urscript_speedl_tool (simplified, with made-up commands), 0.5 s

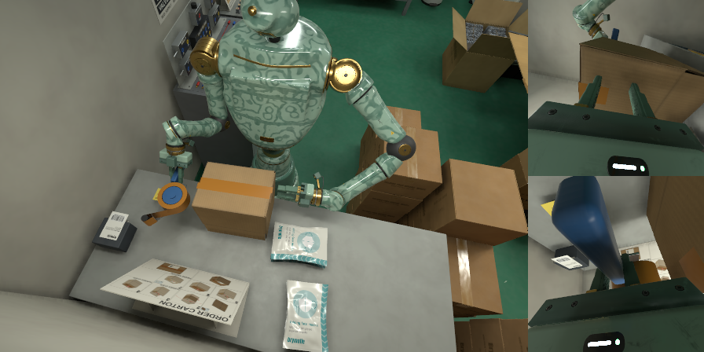R -360 929 501, -13 82 -55, 97 0 -23, 22. L 47 939 451, -99 0 16, -1 100 -1, 50. Base. Camera 1148, -2 87 49, 100 2 0

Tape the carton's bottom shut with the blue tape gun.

right: speedl(in_tool([0.029, 0.001, 0.040, 0.00, 0.00, 0.00]), a=5)
right: rq_move(255)
left: speedl(in_tool([0.001, 0.051, 0.001, 0.00, 0.00, 0.00]), a=5)
left: rq_move(140)
set_base([0.000, 0.000, 0.000])
